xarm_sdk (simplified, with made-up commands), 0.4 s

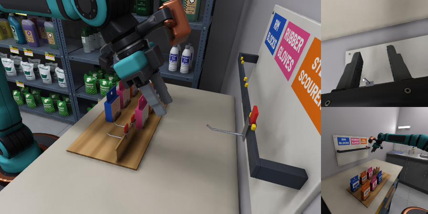R 705 -433 260, 50 -22 -84, 40 92 -1, 40. Camera 643 -777 481, 14 82 -55, 99 -12 6
arm.set_servo_cartesian([705.1, -433.0, 260.0, -179.3, 33.1, 157.1])
arm.set_gripper_position(309)

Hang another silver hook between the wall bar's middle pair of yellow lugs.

arm.set_servo_cartesian([642.8, -359.7, 198.6, -179.3, 33.0, 157.5])
